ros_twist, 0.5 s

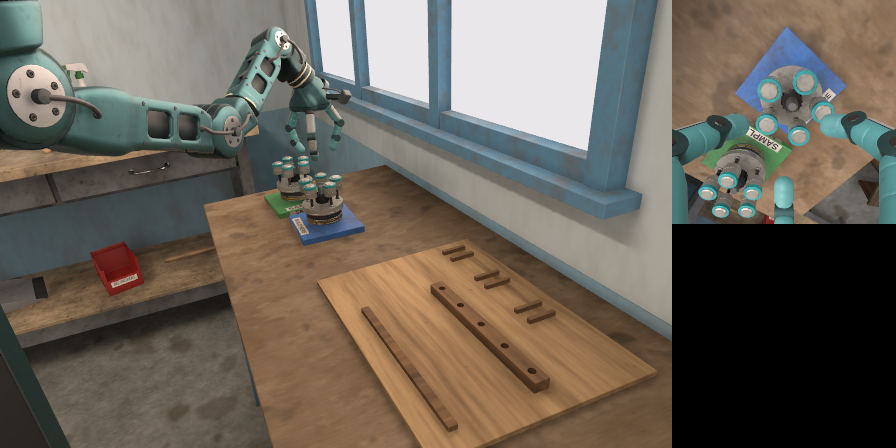R 498 455 192, 0 0 -100, -98 -22 0, 69, tips 0 -42 151, 37 22 151, -37 21 151. Base. Camera 286 -580 498, 20 88 -43, 96 -27 -10

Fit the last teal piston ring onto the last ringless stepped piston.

twist: {linear: {x: -0.006, y: -0.021, z: 0.039}, angular: {x: 0.01, y: -0.01, z: -0.02}}
gripper: {position: 0.071}
thumb: {thumb_x: 0.000, thumb_y: -0.002, thumb_z: 0.000}
index: {index_x: 0.000, index_y: 0.000, index_z: 0.000}
middle: {middle_x: 0.000, middle_y: 0.000, middle_z: 0.000}
cmd_vel: {linear: {x: 0.000, y: 0.000}, angular: {z: 0.000}}
